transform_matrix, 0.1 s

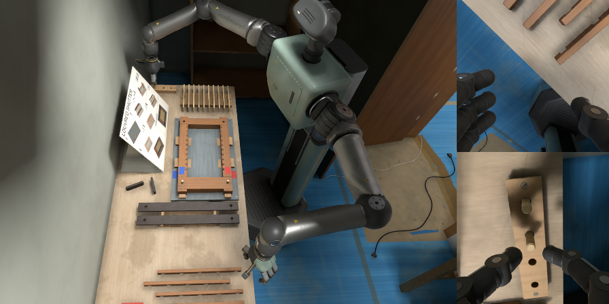R 507 -603 69, -3 -7 -100, -35 -93 7, 19, tips 0 -20 145, 23 101 131, 0 17 146, -23 103 129. L 454 504 136, 0 -1 -100, 36 -93 0, 72, tips 0 46 145, 23 -44 147, 0 -44 146, -23 -44 147. Base. Camera 778 745 1289, -30 -51 -81, -91 40 9
right matrix: 0.935 -0.354 -0.028 0.507 -0.356 -0.932 -0.068 -0.603 -0.002 0.073 -0.997 0.069; gripper: 0.019; thumb: 0.000 -0.020 0.145; index: 0.023 0.101 0.131; middle: 0.000 0.017 0.146; ring: -0.023 0.103 0.129
left matrix: 0.931 0.364 -0.004 0.454 0.364 -0.931 -0.006 0.504 -0.006 0.004 -1.000 0.136; gripper: 0.072; thumb: 0.000 0.046 0.145; index: 0.023 -0.044 0.147; middle: 0.000 -0.044 0.146; ring: -0.023 -0.044 0.147
base: 0.000 0.000 0.000

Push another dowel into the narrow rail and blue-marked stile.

right matrix: 0.939 -0.343 -0.028 0.506 -0.344 -0.936 -0.068 -0.603 -0.003 0.074 -0.997 0.060; thumb: 0.000 -0.019 0.145; index: 0.023 0.103 0.128; middle: 0.000 0.018 0.146
left matrix: 0.931 0.364 -0.004 0.454 0.364 -0.931 -0.007 0.504 -0.006 0.005 -1.000 0.136; thumb: 0.000 0.047 0.145; index: 0.023 -0.045 0.147; middle: 0.000 -0.044 0.147; ring: -0.023 -0.045 0.147
